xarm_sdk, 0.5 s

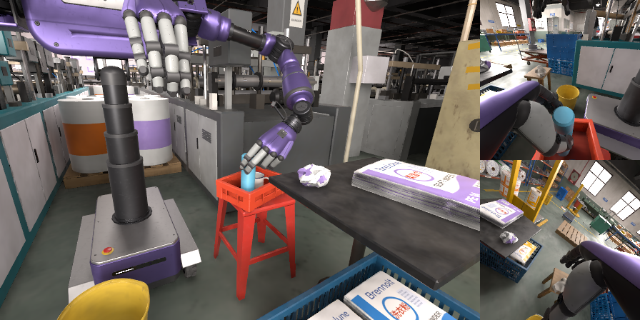R 650 129 983, 0 0 -100, 100 0 0, 168, tips 26 -18 216, 37 182 218, 7 183 219, -22 184 213, -49 181 180. L 424 499 635, -44 -37 -82, -64 77 0, 60, tips 28 -35 218, 42 -120 220, 11 -121 219, -18 -75 98, -39 -74 89. Camera 1311 -7 993, -84 44 -31, 45 89 2
right.set_servo_cartesian([650.0, 128.7, 983.4, 180.0, 0.0, 90.0])
right.set_gripper_position(850)
right.move_thumb(26.1, -18.5, 216.2)
right.move_index(36.9, 182.3, 218.3)
right.move_middle(6.9, 183.1, 219.3)
right.move_ring(-21.9, 183.8, 212.8)
right.move_little(-49.1, 180.7, 180.0)
left.set_servo_cartesian([423.9, 498.8, 634.5, 179.9, -34.8, -140.0])
left.set_gripper_position(303)
left.move_thumb(27.8, -34.7, 218.1)
left.move_index(41.6, -120.2, 219.8)
left.move_middle(11.4, -121.2, 219.1)
left.move_ring(-17.9, -75.2, 97.8)
left.move_little(-39.3, -73.6, 89.0)

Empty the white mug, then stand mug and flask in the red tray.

right.set_servo_cartesian([650.3, 128.9, 983.4, 180.0, 0.0, 90.0])
left.set_servo_cartesian([423.9, 500.4, 633.1, 179.8, -34.7, -139.8])
left.set_gripper_position(488)
left.move_thumb(26.2, -16.9, 217.1)
left.move_index(41.6, -145.9, 218.9)
left.move_middle(11.4, -143.9, 219.1)
left.move_ring(-17.9, -73.6, 104.2)
left.move_little(-37.7, -69.9, 94.4)
